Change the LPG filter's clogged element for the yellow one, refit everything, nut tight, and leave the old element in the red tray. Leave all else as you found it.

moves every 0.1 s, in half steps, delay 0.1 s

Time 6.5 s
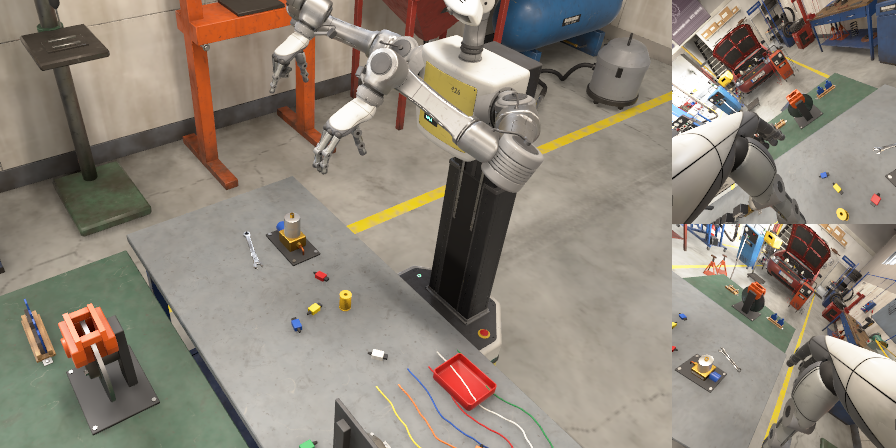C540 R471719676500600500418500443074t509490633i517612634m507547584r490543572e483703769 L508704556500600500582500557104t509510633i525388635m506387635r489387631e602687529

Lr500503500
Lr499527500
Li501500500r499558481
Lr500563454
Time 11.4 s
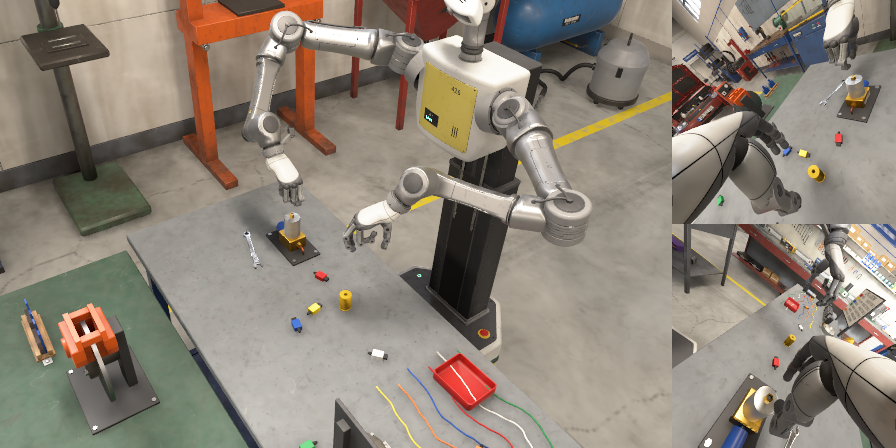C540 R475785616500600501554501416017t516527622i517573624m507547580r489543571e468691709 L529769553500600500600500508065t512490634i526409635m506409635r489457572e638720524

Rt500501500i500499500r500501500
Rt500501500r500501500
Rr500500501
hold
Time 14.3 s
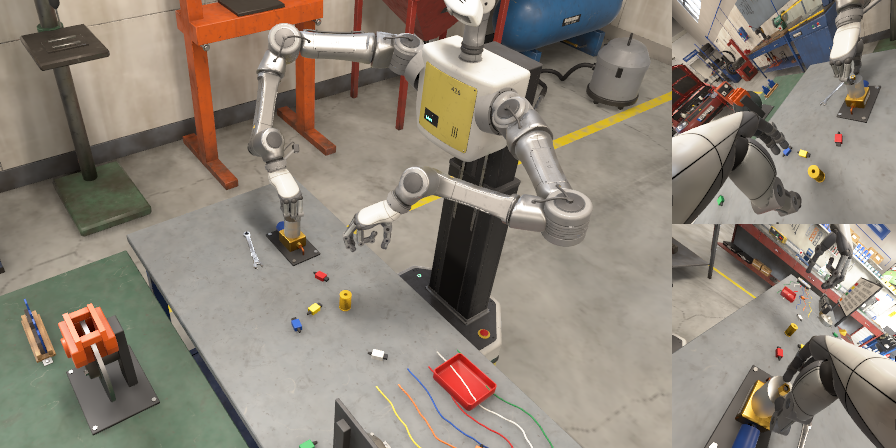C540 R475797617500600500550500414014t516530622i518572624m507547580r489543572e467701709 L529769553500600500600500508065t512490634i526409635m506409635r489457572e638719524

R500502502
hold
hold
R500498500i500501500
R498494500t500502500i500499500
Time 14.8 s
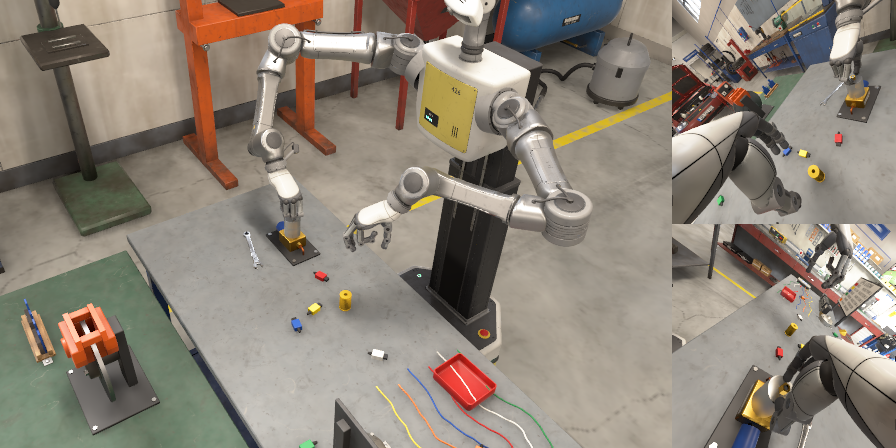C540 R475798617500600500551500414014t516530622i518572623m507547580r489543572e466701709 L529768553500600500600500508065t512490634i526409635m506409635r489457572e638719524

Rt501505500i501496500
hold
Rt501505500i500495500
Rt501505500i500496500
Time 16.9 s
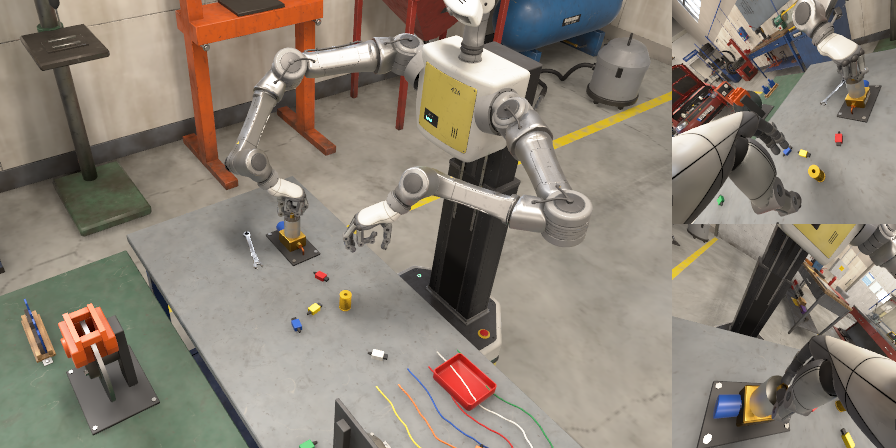C540 R475797615500600499599500517000t518541622i519564623m507548569r489545562e471709684 L529769552500600500600500508065t512490634i526409635m506409635r489457572e638719523

R505498507502388502500t504529485m500501499r500501499e543492409
R504498509502390502500t504529485r500501499
R504498509502388502500t504529485i506474483
R502498509502388502500t504529485
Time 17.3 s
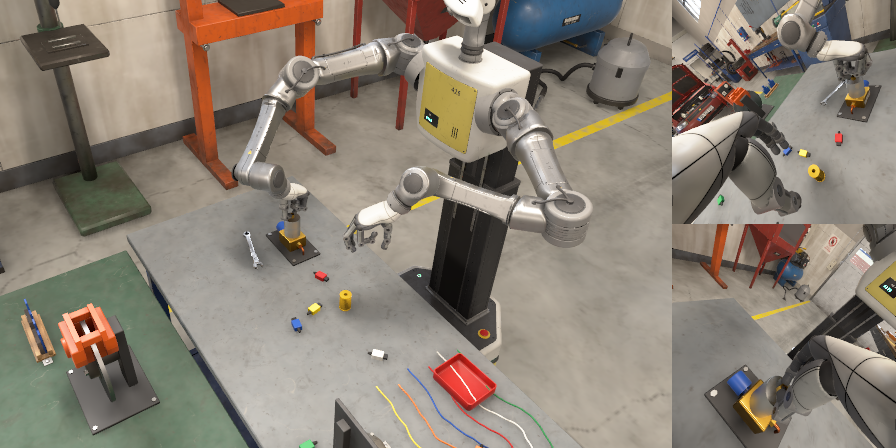C540 R475797615500600499557500582000t518540622i519563623m507549568r489546560e479707666 L529769552500600500600500508065t512490634i526409635m506409635r489457572e638719523

R502498511502388502500t504530484
R500498510500388502500t504530484e525446471
R500498510500388500500t504529485e520442484
R498498510500388500500t504529485
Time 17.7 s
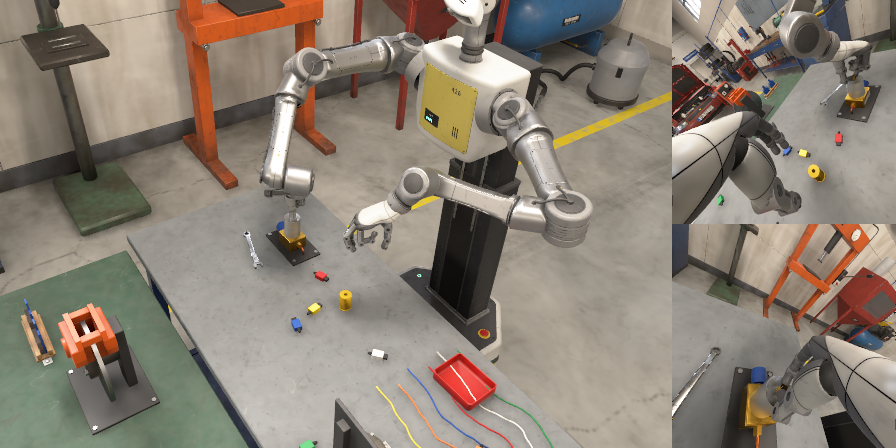C540 R476797616500600499480501598000t518540622i519563623m507549567r489546560e484697659 L529769552500600500600500508065t512490634i526409635m506409635r489457572e638719523

R498498510502390502500t504530484
R496498509500388502500t504530484
R496498509500388500500t504530484
R494498509500388500500t504530484
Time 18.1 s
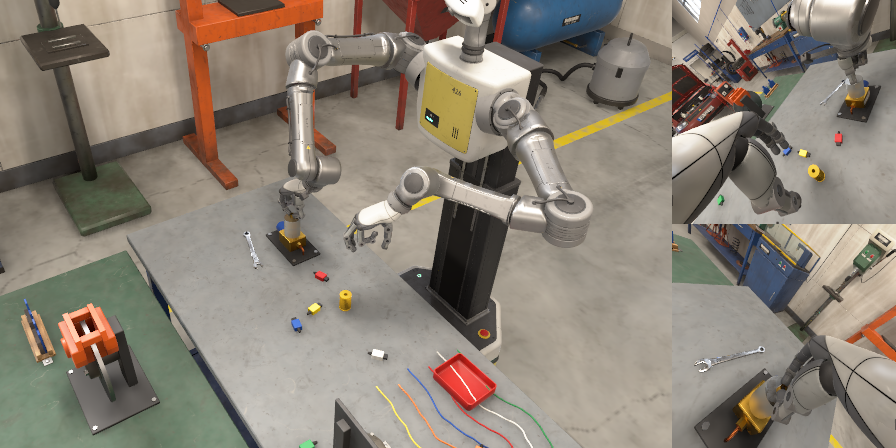C540 R476797616500600500415500553000t518540622i519563623m507549567r489546560e487686660 L529768552500600500600500508065t512490634i526409635m506409635r489457572e638720523

R494498507500388500500t504530484e494452534
R496498507500388500500t504530484e478468554
R495498505500390500500t504530485e463484576
R495498505498390500500t504530484
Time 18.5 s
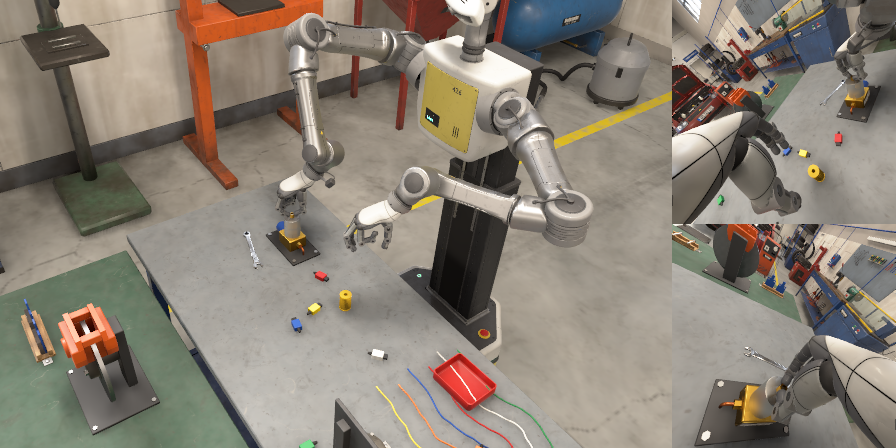C540 R475797616500600501403500476000t518540622i519563623m507549567r489546560e485676668 L529768552500600500600500508065t512490634i526409635m506409635r489457572e638720524

R497498505498388498500t504530484e461498590
R497498505500388498500t504530484e461508592
R497498503498388500500t504530484e479500559
R498498502496388499500t504530484
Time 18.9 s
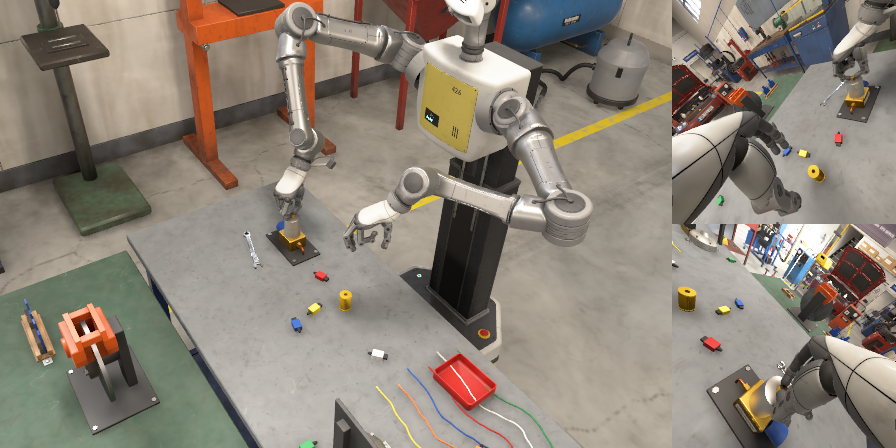C540 R475797616500600501449501414000t518540622i519563623m507549567r489546560e477676685 L529768553500600500600500508065t512490634i526409635m506409635r489457572e638720524

R498496500498388500500t504530484
R500496500500388498500t504530484
R500496502500392498500t504530484
R502496502500410498500t504530484
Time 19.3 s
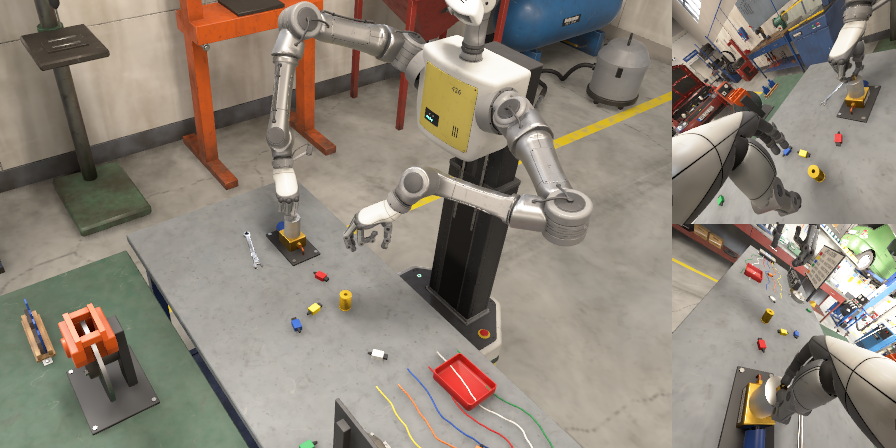C540 R475797616500600500527500404000t518540622i519563623m507549567r489546560e480672681 L529769553500600500600500508065t512490634i526409635m506409635r489457572e638719524

R501496504500434500500t504530484
R501496504502464500500t504530484
Rt504530484 L501498504
Rt504530484
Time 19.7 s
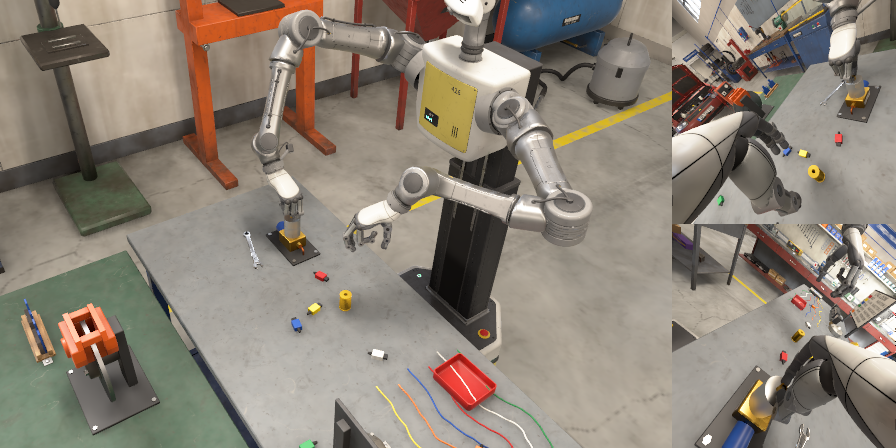C540 R475797616499600500562501422000t518540622i519563623m507549567r489546560e481676675 L529769552500600500600500508065t512490634i526409635m506409635r489457572e638719524

Rt504530484
Rt502523489i504480488
Rt501508497i502493497
Rt500499500i499500500
Ri499501500
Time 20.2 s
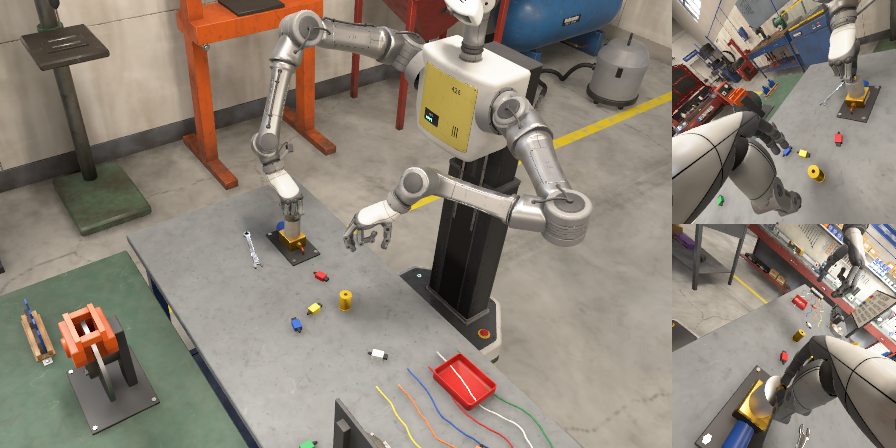C540 R475797616499600500562501422000t518540622i520563623m507549567r489546560e481676675 L529769553500600500600500508065t512490634i526409635m506409635r489457572e638720524

Rt500499500
Rt500499500i500500499
Rt500497499i500502499
Rt499492499i499506499m500499504r500499503
Rt499492500i499509500m500498507r500499506
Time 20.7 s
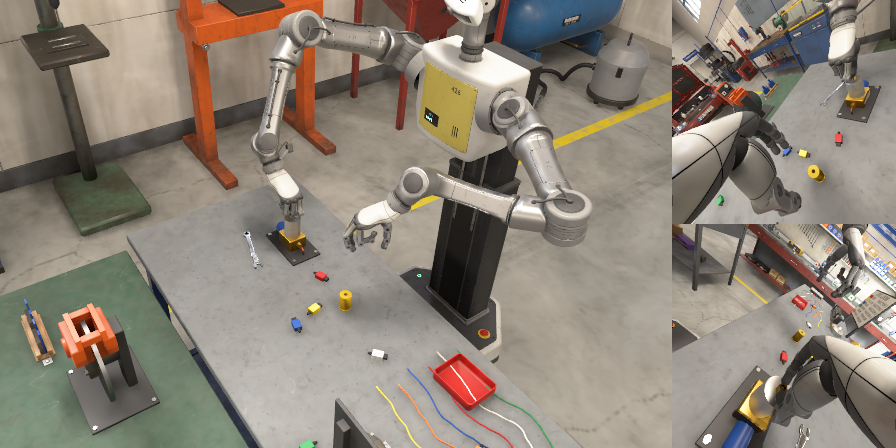C540 R475797616500600501562501422004t517537622i518566623m507549567r489546560e481675675 L529769553500600500600500508065t512490634i526409635m506409635r489457572e638720524

Ri499506501m500498508r500499507
Ri500502501m500499508r500499506
Rr500499505
Ri500499500m500501504r500499504
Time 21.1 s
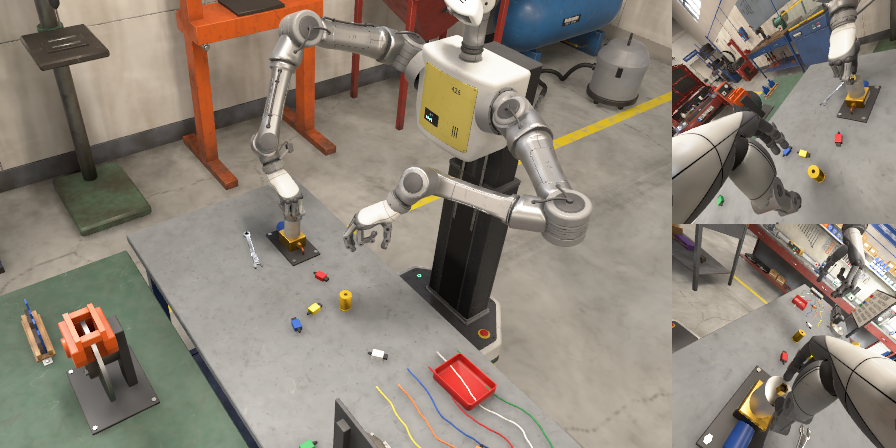C540 R475797616500600501562501422014t516530622i517573624m507546576r489545567e481675675 L529769553500600500600500508065t512490634i526409635m506409635r489457572e638719524

hold
R502498502498502500500
R502498502498520500500
R501500504500546500500
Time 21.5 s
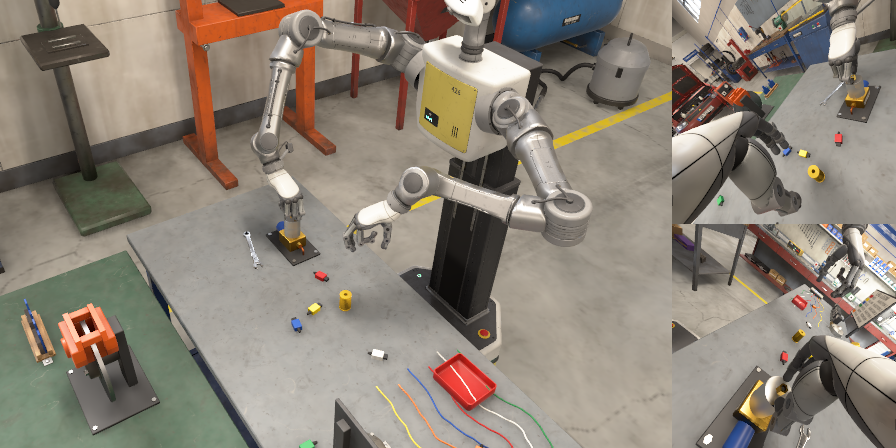C540 R475797616500600500562500421015t516529622i518573624m507547580r489544571e481675675 L529769553500600500600500508065t512490634i526409635m506409635r489457572e638719524

R501498504500574500500
R499498504500596500500
R499498504498606500500
R501500506500608500500
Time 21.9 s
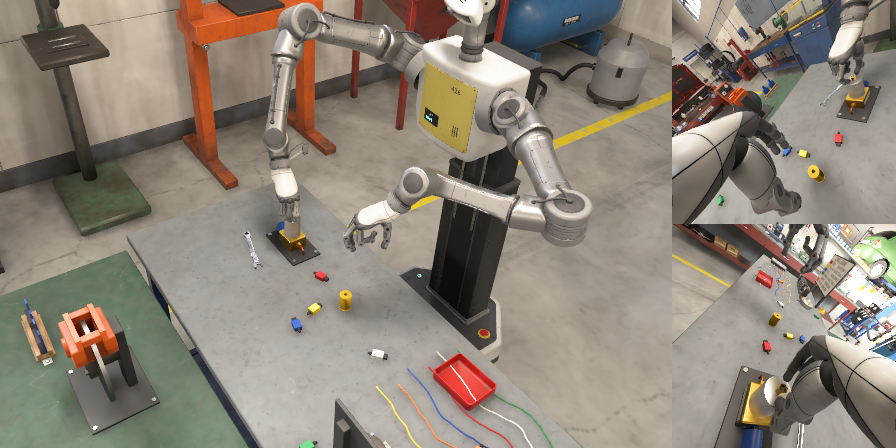C540 R475797616500600501518501402015t516529622i517573624m507547580r489544571e480672680 L529769553500600500600500508065t512490634i526409635m506409635r489457572e638719524

R501498506500608500500
R501498506500608500500e470560534
R501498506500608502500
R504498501500608502500e503540449
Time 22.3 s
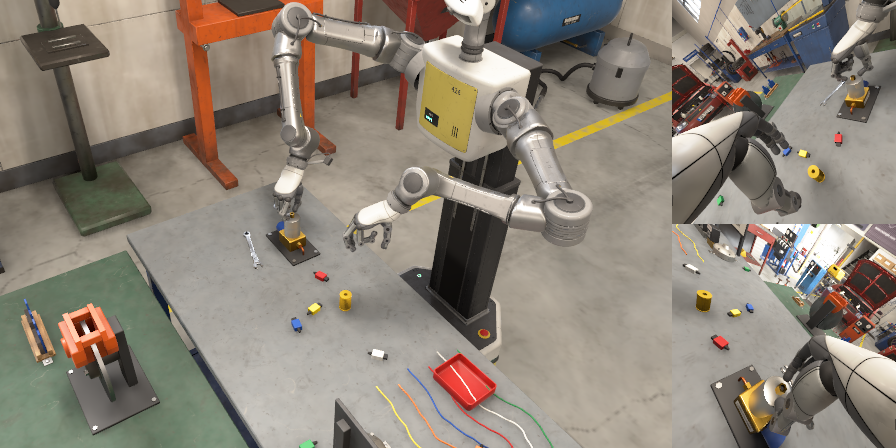C540 R474797617501600501443501418015t516529622i517573624m507547580r489544571e474679691 L529769553500600500600500508065t512490634i526409635m506409635r489457572e638720524

R506498499500608502500
R504500499500608502500
R504500501502608502500
R504500501502608500500
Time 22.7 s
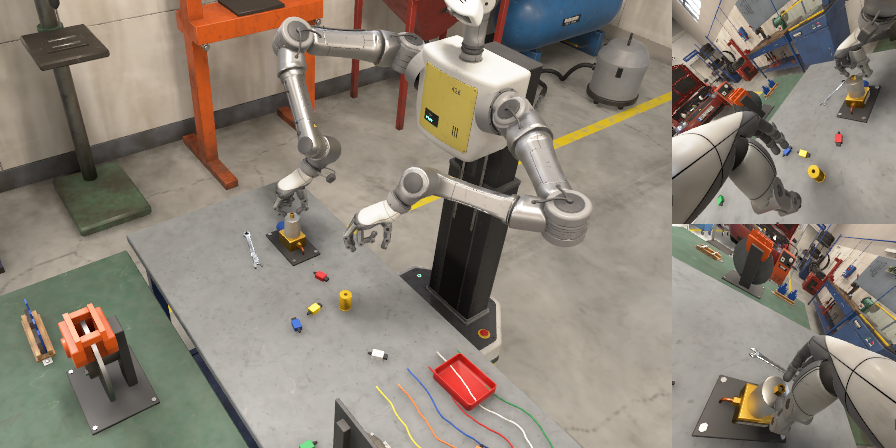C540 R475797617501600499402501482015t516529622i517573624m507547580r489544571e475687681 L529769552500600500600500508065t512490634i526409635m506409635r489457572e638720523

R502500498500608500500
R502500498500608500500
R502500498500608500500
R502500500500608500500e515552462
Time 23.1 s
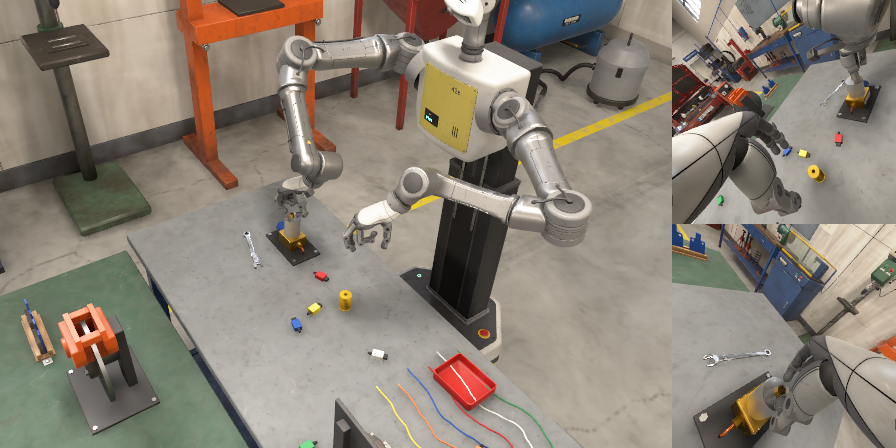C540 R475797617501600499418501557015t516529622i517573624m507547580r489544571e478697670 L529769553500600500600500508065t512490634i526409635m506409635r489457572e638720523

R502500500500608500500
R500500500500608500500
R502500500500608500500
R500500502500608500500
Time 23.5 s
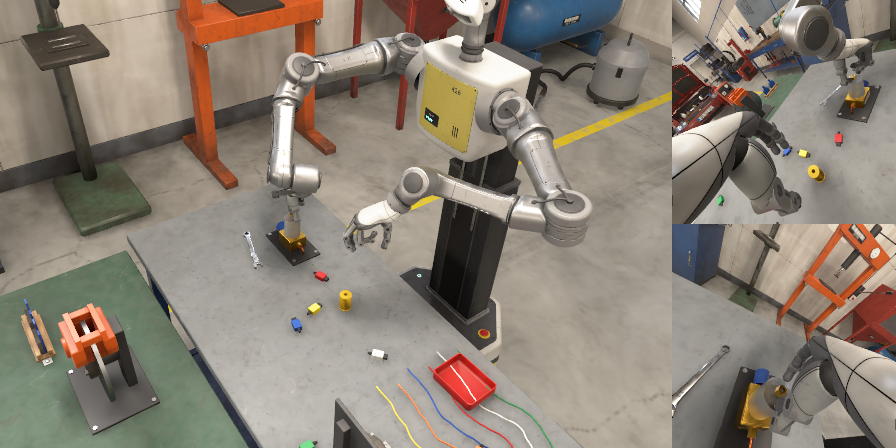C540 R476797616500600500483500598015t516529622i517573624m507547580r489544571e480707665 L529769553500600500600500508065t512490634i526409635m506409635r489457572e638720524

R500500502500606500500
R500500502498606500500
R500500502498608502500
R497500503498608502500
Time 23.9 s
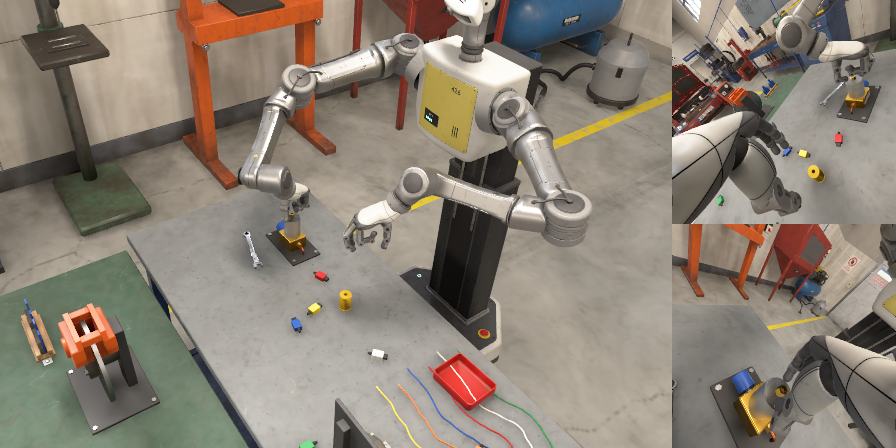C540 R476797616500600501557500582015t516529622i517573624m507547580r489544571e478717669 L529769553500600500600500508065t512490634i526409635m506409635r489457572e638720524

R497500503498608500500
R497500503498608500500
R499500504498608500500
R499498504498608502500
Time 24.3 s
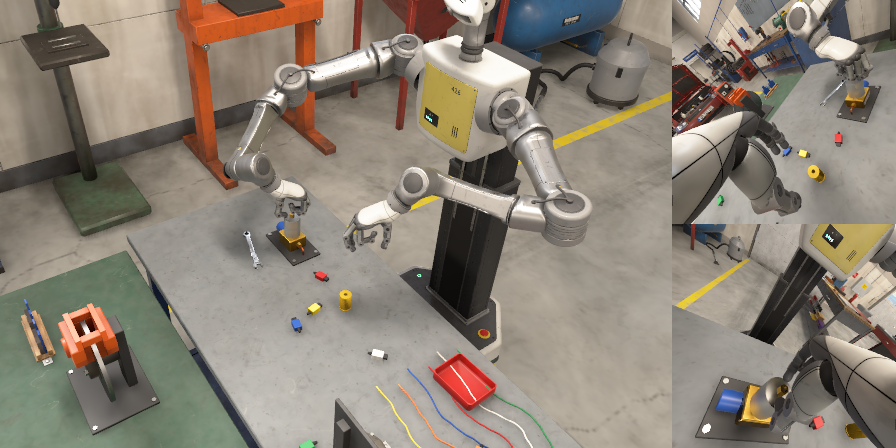C540 R475797616500600501598500518015t516529622i517573624m507547580r489544571e472722684 L529769553500600500600500508065t512490634i526409635m506409635r489457572e638719524

R499498504496608501500e478496608
R499498504496606501500
R499498504496586501500
R502496502496562501500
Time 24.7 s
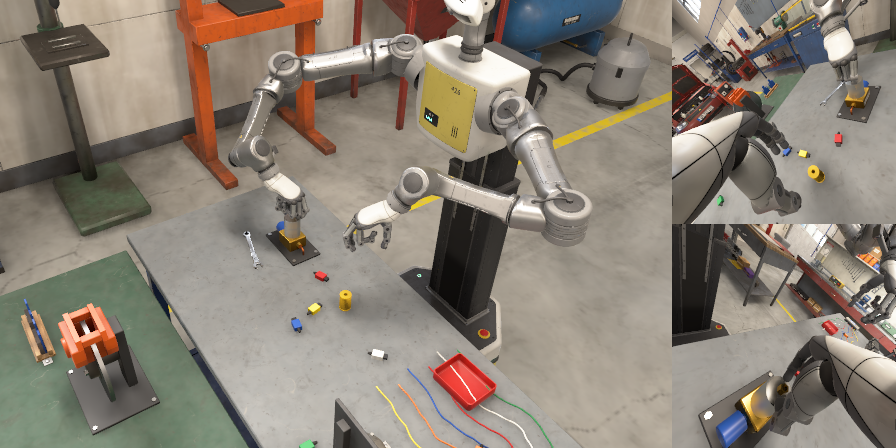C540 R475797616500600502583501444015t516529622i517573624m507547580r489544571e467721706 L529769553500600500600500508065t512490634i526409635m506409635r489457572e638719524

R502498500496534501500
hold
hold
hold
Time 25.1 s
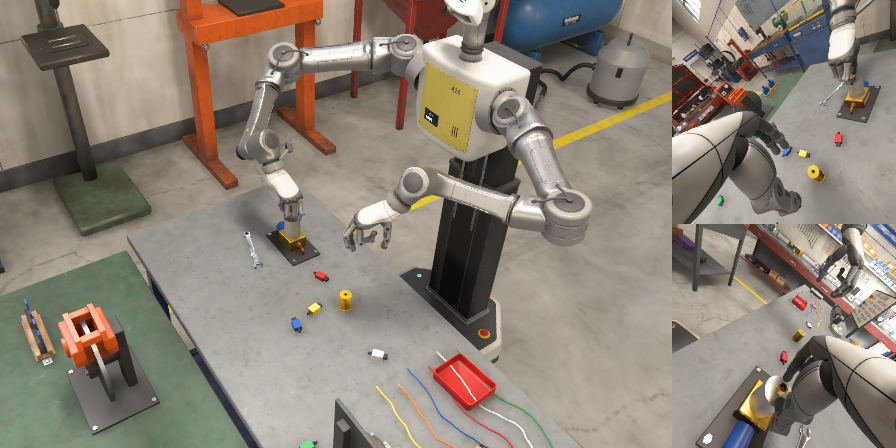C540 R474797616500600500562500422015t516529622i517573624m507547580r489544571e466719713 L529769553500600500600500508065t512490634i526409635m506409635r489457572e638720524

R503498503500500500500
R503500503
Rt500503500i500496500
Rt501505500i501495500
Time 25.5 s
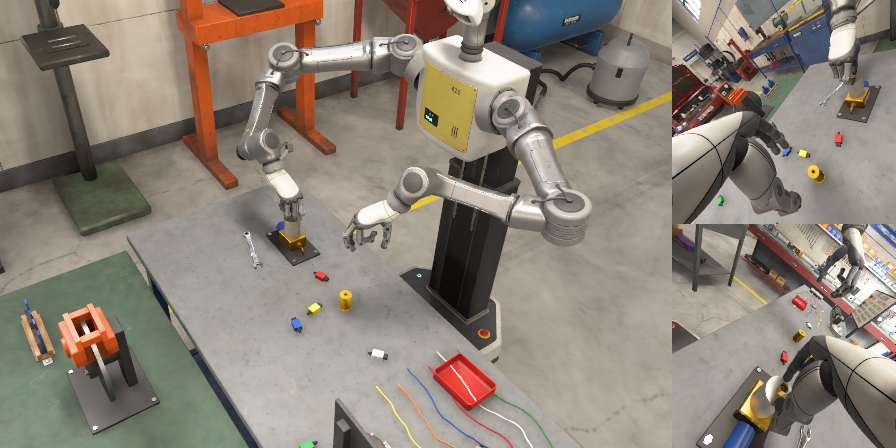C540 R475797616500600500562500422015t516529622i517573624m507547580r489544571e466719714 L529769553500600500600500508065t512490634i526409635m506409635r489457572e638719524

R502498502i501495500
Rt501505500i501495500
Rt501505500i501495500
Rt501505500i500495500
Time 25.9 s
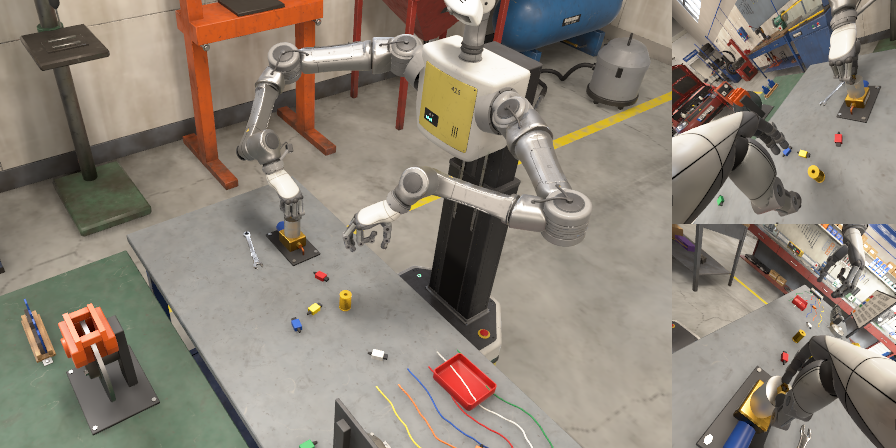C540 R475797616500600500562500422006t517535622i519567624m507547580r489544571e466719714 L529769553500600500600500508065t512490634i526409635m506409635r489457572e638720524

Rt501505500i500499499
Rt501505500
Rt500505498i501493497
Rt501515493i503482491m500500497r500500497
Rt503525487i506473484
Rt503528486i506472482m500500496r500500497
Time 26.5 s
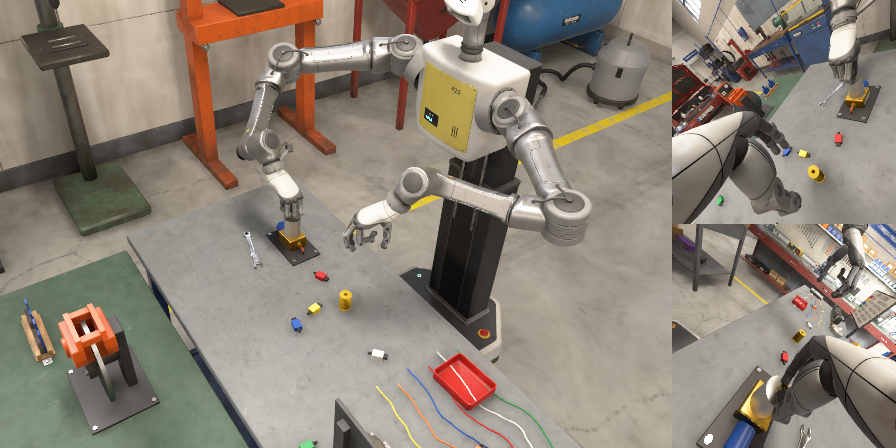C540 R475797616500600500563500422000t518540622i519564623m507547579r489544571e466719714 L529769553500600500600500508065t512490634i526409635m506409635r489457572e638720524

R502496502500488500500t503528486m500500497r500500497
R502498502500466500500t503528486m500500497r500500497
R502498502500438500500t503527485m500500497r500500497
R503498503500412500500t503527485m500500497r500501497
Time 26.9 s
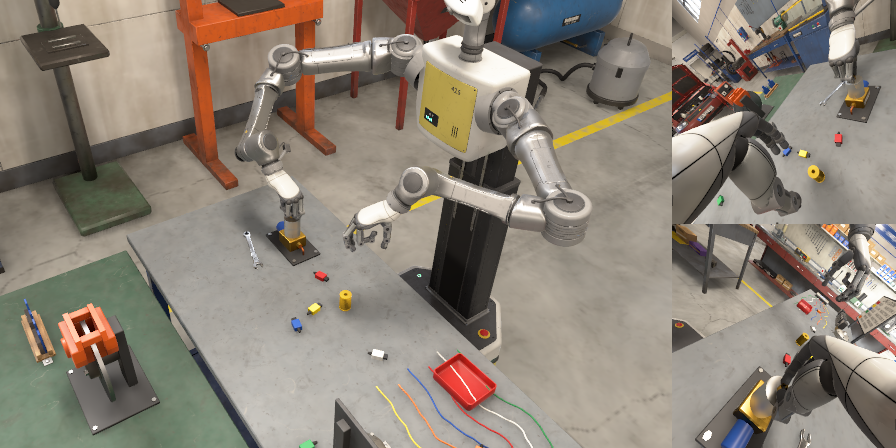C540 R475797616500600500571500429000t518541622i519564623m507547575r489544566e466720711 L529769553500600500600500508065t512490634i526409635m506409635r489457572e638719524

R504498501500396502500t503527485i506472481m500500497r500501497
R505498503500390502500t503527485m500500497r500501497
R505498503502390502500t503527486m500500497r500501497
R505498505502388502500t503528486i506472482m500500497
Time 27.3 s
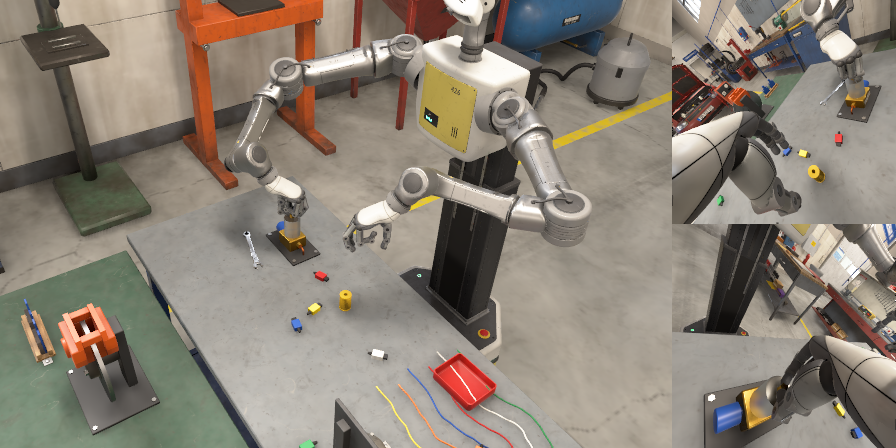C540 R475797616500600499600500491000t518540622i519563623m507547571r489545562e469723693 L529769552500600500600500508065t512490634i526409635m506409635r489457572e638719523

R505498505502388502500t503528485m500501498r500501499
R505498507502388502500t503528485
R505498507502388502500t503529485m500501499
R503498507502390502500t503529485
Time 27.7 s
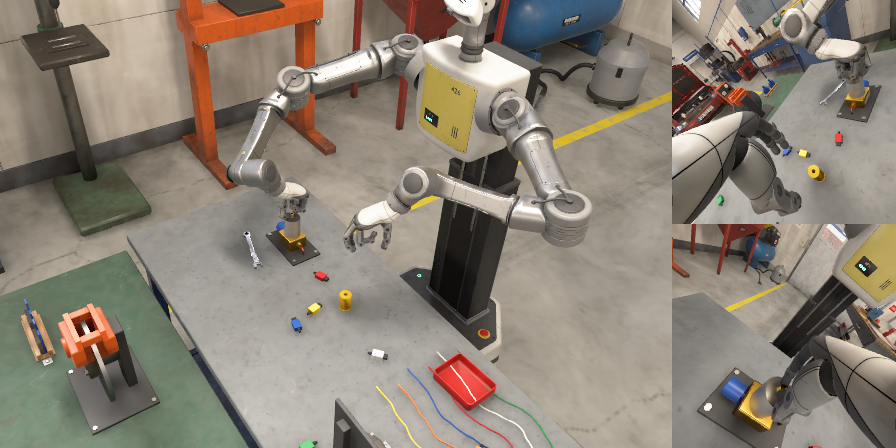C540 R475797616500600499575500566000t518539622i519562624m507548568r489546560e476720674 L529769552500600500600500508065t512490634i526409635m506409635r489457572e638719523

R502498509500390502500t503529485i506474482
R502498509500388502500t503529485e512452472
R502498509500388502500t503529485e511444480
R500498508500388502500t503529484e503448495
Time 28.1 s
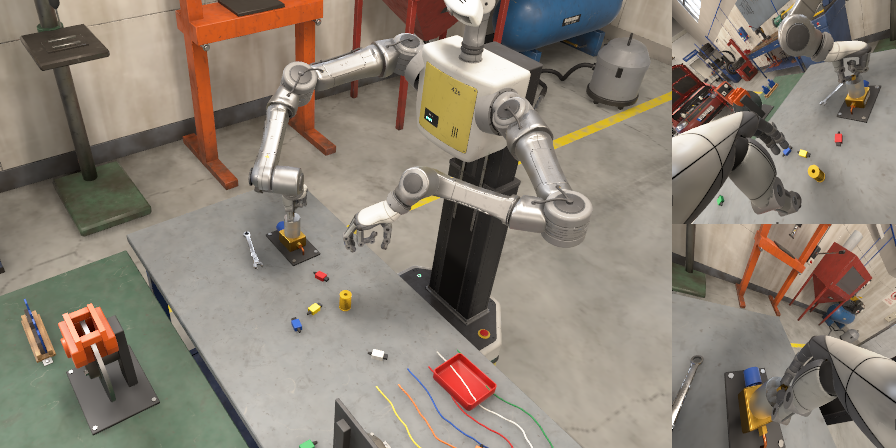C540 R475797616500600499505501600000t518539622i519562624m507549568r489546561e479711666 L529769552500600500600500508065t512490634i526409635m506409635r489457572e638719524

R500498508500388500500t503529485e498448508
R500498508500388500500t503529485
R498498510500388500500t503529485
R498498508500390500500t503529484
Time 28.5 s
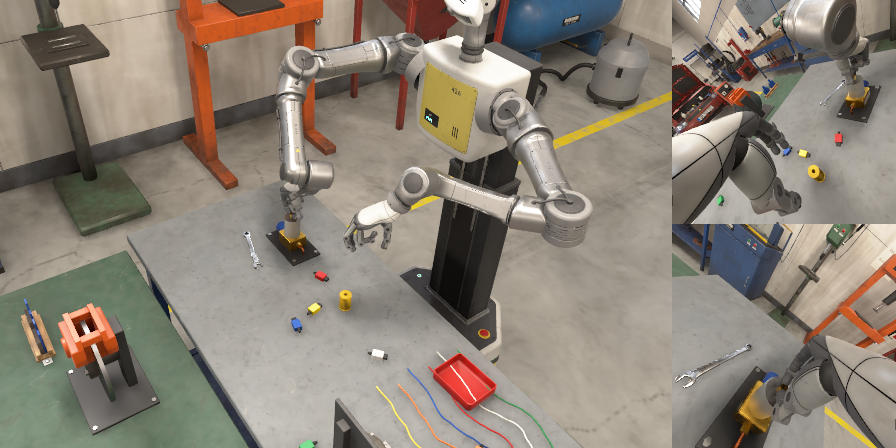C540 R475797616500600500431500573000t518539622i519562624m507549567r489546561e479699667 L529769552500600500600500508065t512490634i526409635m506409635r489457572e638720524

R496498507498388500500t503529484
R496498507498388500500t503529484
R496498507498388500500t503529485
R497498505498388500500t503530484e482462570
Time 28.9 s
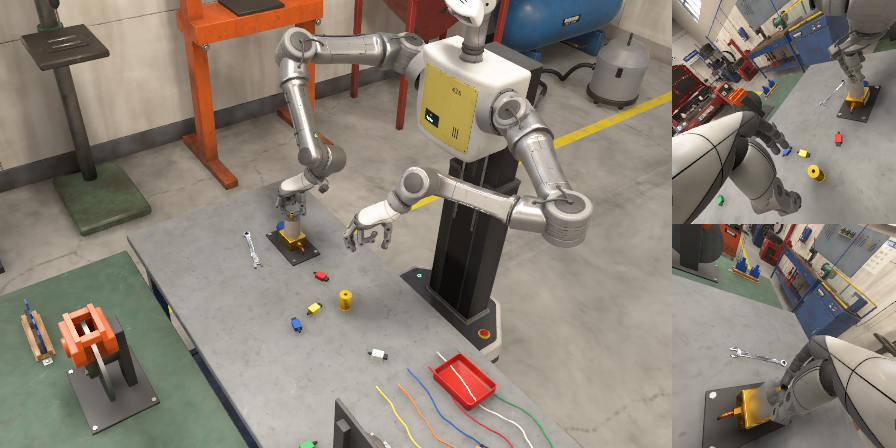C540 R475797616500600500400500502000t518539622i519562623m507549567r489546561e476690676 L529769553500600500600500508065t512490634i526409635m506409635r489457572e638720524

R497498505498388498500t503530485
R497498505500388498500t503530484
R497498503498390498500t503530484e499464541
R499498504498390498500t503529484i506474483
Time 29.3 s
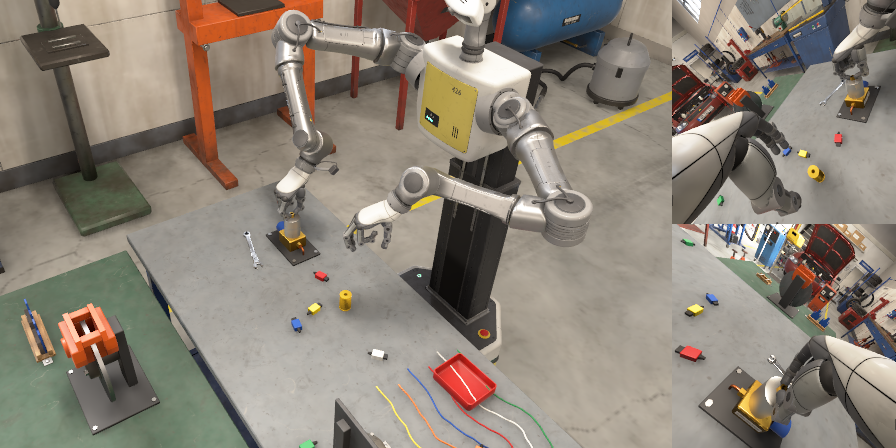C540 R475797616500600501430501429000t518539622i519562623m507549567r489546561e473683690 L529768553500600500600500508065t512490634i526409635m506409635r489457572e638720524

R500498502498388500500t503530484
R500498502498388500500t503529485
R500496502498388498500t503530485e539484417
R500496502502388498500t503530485
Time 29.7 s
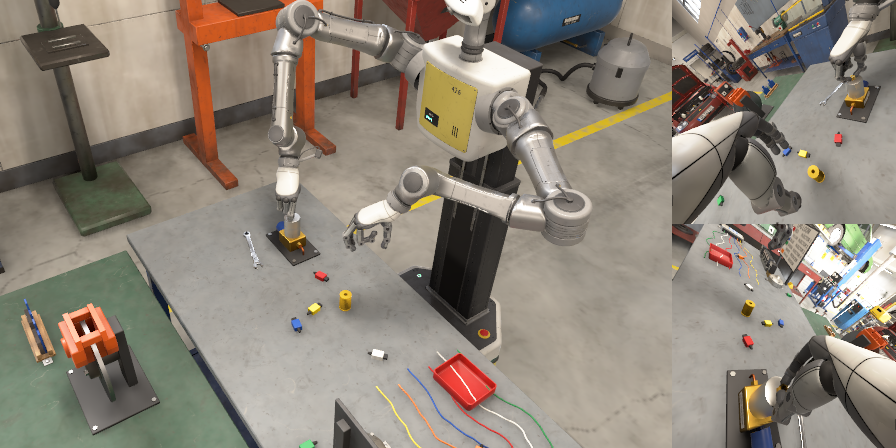C540 R475797616499600500502500400000t518539622i519562623m507549567r489546561e479672682 L529769553500600499600500508065t512490634i526409635m506409635r489457572e638720524

R501498504502400498500t503529484
R501498504502422498500t503530484
R501498504502450498500t503529484
Rt503529484
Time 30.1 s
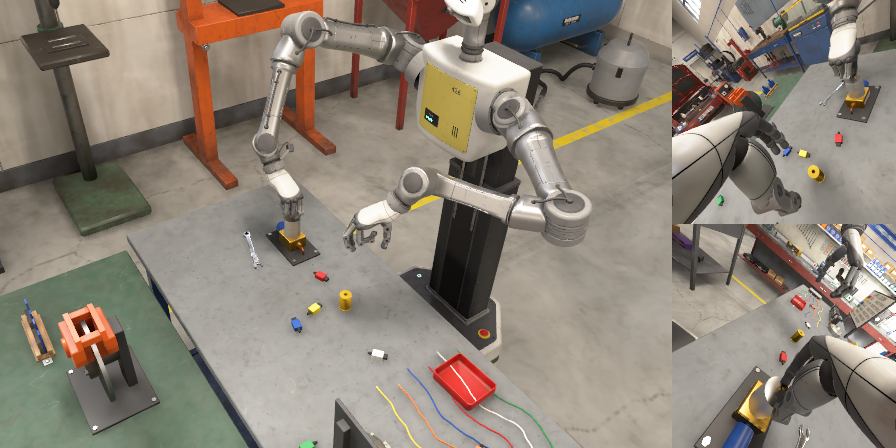C540 R475797616500600500566500425000t518539622i519562624m507549567r489546561e483676672 L529769553500600500600500508065t512490634i526409635m506409635r489457572e638720524

Rt503529484
Rt503529484
Rt503529484
Rt501516494i503486493
Rt500499500i500499500
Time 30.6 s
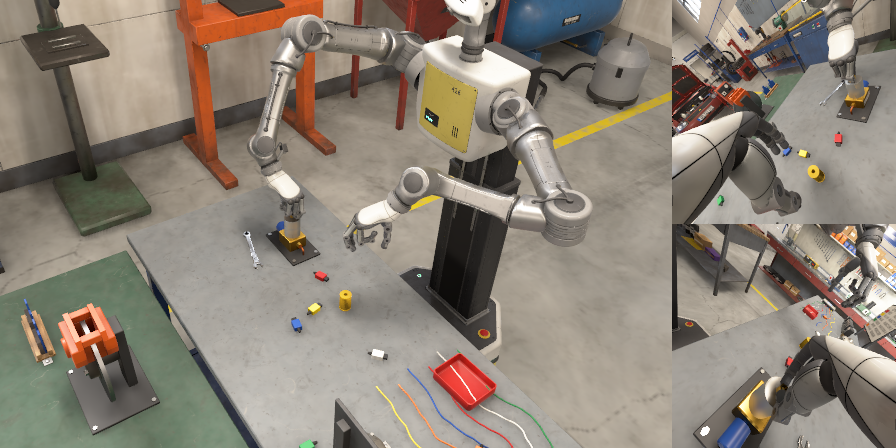C540 R475797616500600500573500432000t518539622i519562624m507549567r489546561e483677670 L529769553500600500600500508065t512490634i526409635m506409635r489457572e638720524

Ri499500500
Rt500499500i499501500
Rt500500499
Rt500499499i500501499
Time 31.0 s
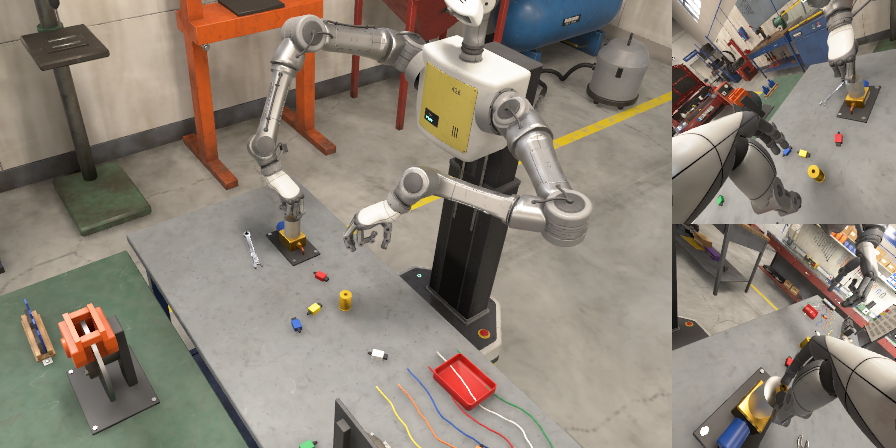C540 R475797615499600500573500432003t517537622i518564624m507549567r489546561e483677670 L529769553500600500600500508065t512490634i526409635m506409635r489457572e638720523

Rt499495500i499504499m500500501
Rt499491500i499509499m500499506r500498505
Rt499493501r500499506
Ri499504500m500500506r500499506
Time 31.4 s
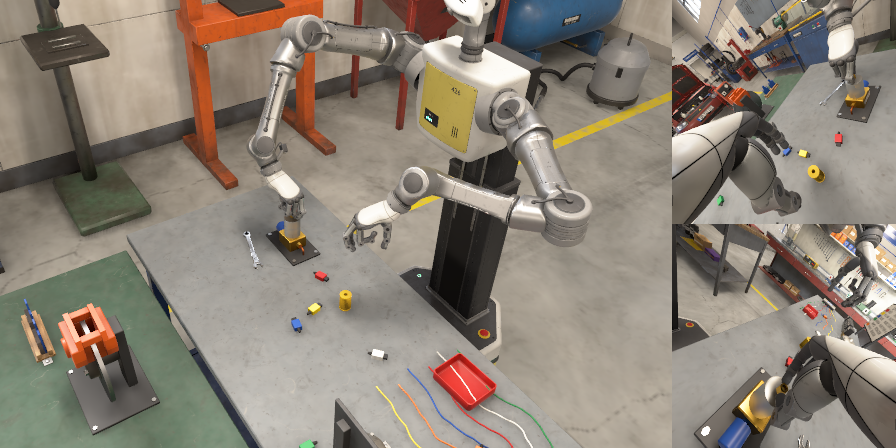C540 R475797616500600500573500432009t517533622i518568623m507548569r489546561e483677670 L529769553500600500600500508065t512490634i526409635m506409635r489457572e638720523

Rt500499500m500500506r500499506
Rm500500506
Rm500499505r500499503
hold
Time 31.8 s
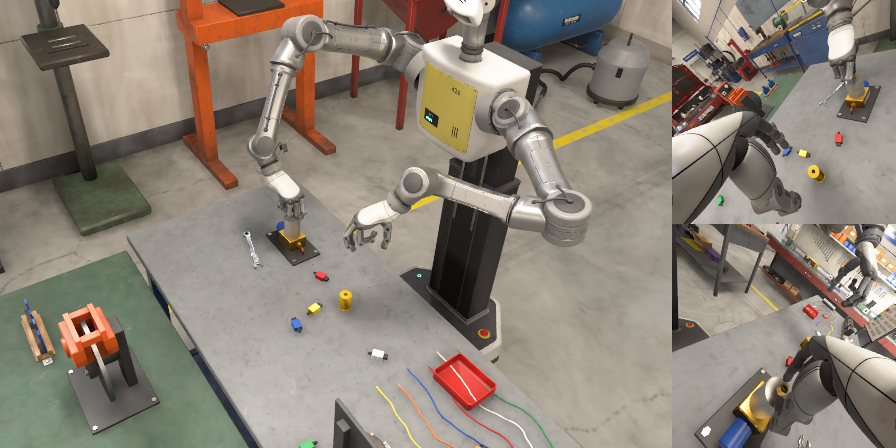C540 R475797616500600501573500432015t516529622i518573623m507548578r489544570e483676670 L529769553500600500600500508065t512490634i526409635m506409635r489457572e638720523

Rr500500501
R501496504
R501496504500510500500
R499498504500532500500
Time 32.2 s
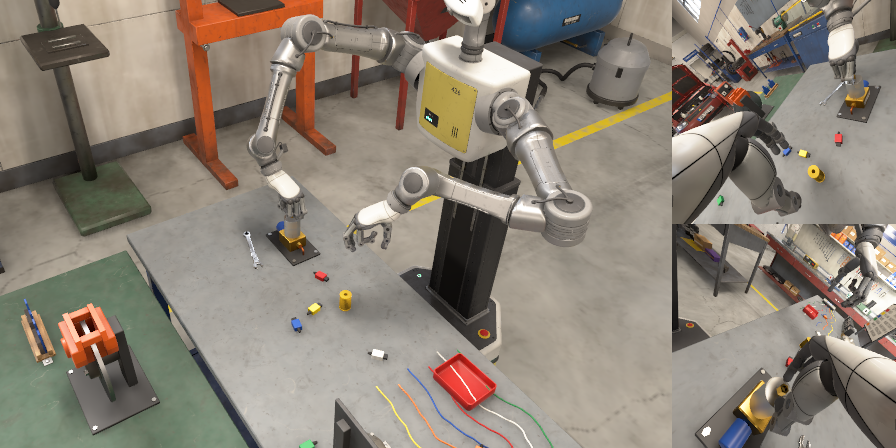C540 R475797616500600501572500431014t516529622i518573623m507547580r489544571e483676670 L529769553500600500600500508065t512490634i526409635m506409635r489457572e638720524

R500500502500560500500
R499500504498586502500
R501498504498602502500
R501498506498608500500
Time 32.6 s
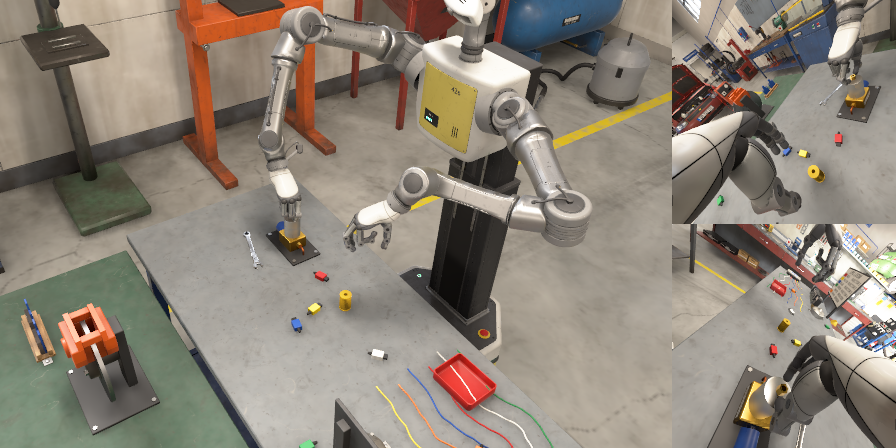C540 R475797616500600500532500405014t516529622i518573623m507547580r489544571e482673675 L529769553500600500600500508065t512490634i526409635m506409635r489457572e638720524

R501500504500608500500
R501500506500608500500e448566587
R500498508500608500500
R499496506498610502500e481562504
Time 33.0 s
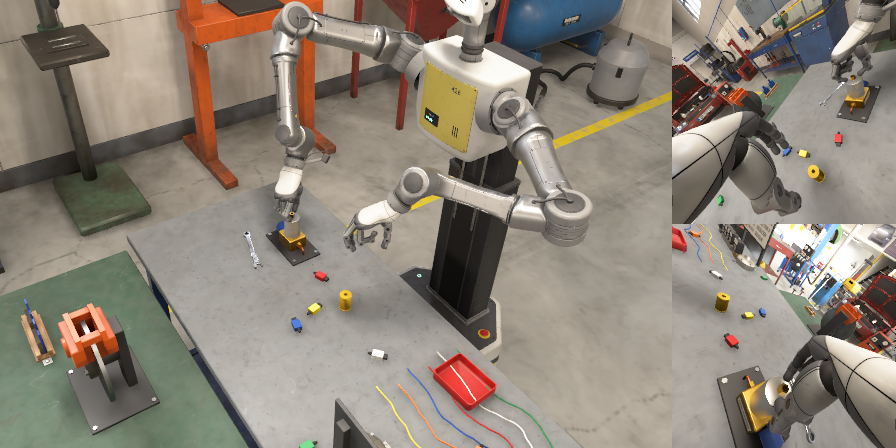C540 R475797616501600501456501410015t516529622i518573623m507547580r489544571e474677691 L529769553500600500600500508065t512490634i526409635m506409635r489457572e638720524

R502498502500610502500
R506498499500608502500
R506498499500608502500
R504500501500608502500
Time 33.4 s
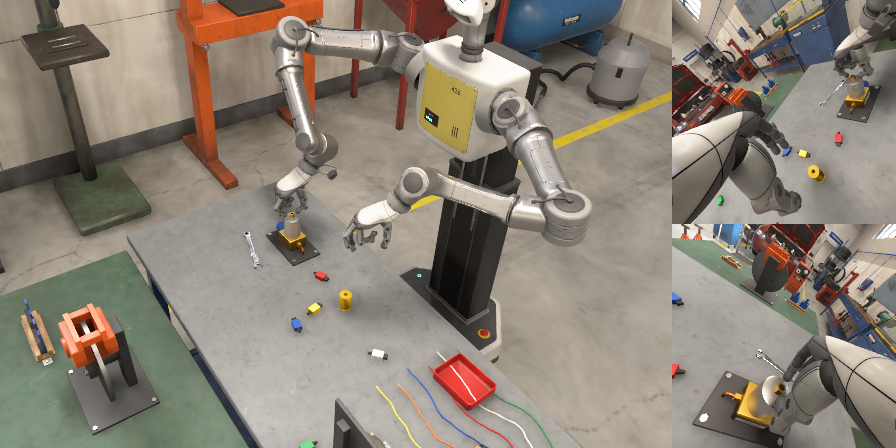C540 R475797617501600500405501468015t516529622i518573623m507547580r489544571e472688688 L529769553500600500600500508065t512490634i526409635m506409635r489457572e638720524

R502500500502608500500e523540423
R504500501502608500500
R504500499500608500500
R502500498500610500500
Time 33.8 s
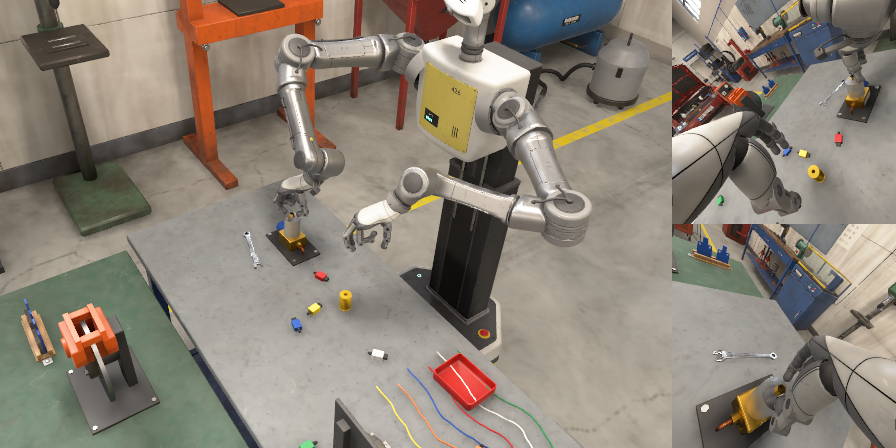C540 R475797617500600500410501544015t516529622i518573623m507547580r489544571e476695674 L529769553500600500600500508065t512490634i526409635m506409635r489457572e638720523

R502500500500610500500
R502500498500608500500
R502500500500606500500
R500500502500606500500
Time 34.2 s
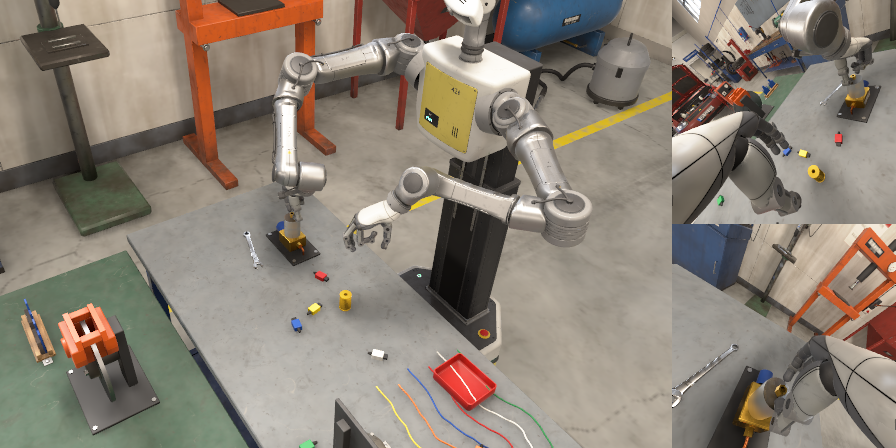C540 R476797616500600500468500595015t516529622i518573623m507547580r489544571e479706667 L529769553500600500600500508065t512490634i526409635m506409635r489457572e638720523

R502500502500608500500
R500500502500608500500
R500500502500606500500
R500500502498606500500
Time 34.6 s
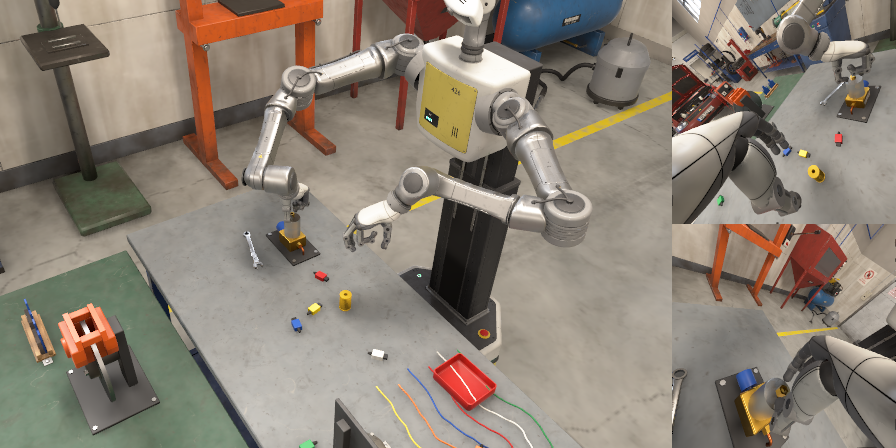C540 R476797616500600500545500589015t516529622i518573623m507547580r489544571e478717668 L529769553500600500600500508065t512490634i526409635m506409635r489457572e638720523

R500500502498608502500
R498500502498608502500
R497498503498608500500
R499498504498608500500
